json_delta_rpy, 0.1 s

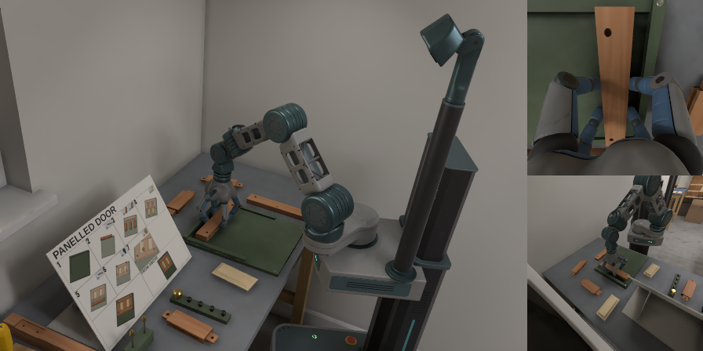R 501 -125 835, 2 2 -100, 42 -91 -1, 60, tips 0 -40 156, 39 0 157, 0 40 157, -39 0 157. Base. Camera 373 1263 1850, -1 -86 -51, -99 -5 10

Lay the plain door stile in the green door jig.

{"arm": {"position": {"x": 0.0, "y": 0.5, "z": -2.0}, "rotation": {"roll": -0.5, "pitch": 0.2, "yaw": 0.0}, "grip": 0.28, "thumb": {"thumb_x": 0.0, "thumb_y": -2.5, "thumb_z": 0.2}, "index": {"index_x": 4.3, "index_y": 0.0, "index_z": 1.2}, "middle": {"middle_x": 0.0, "middle_y": 4.1, "middle_z": 0.9}, "ring": {"ring_x": -3.9, "ring_y": 0.0, "ring_z": 1.0}}}
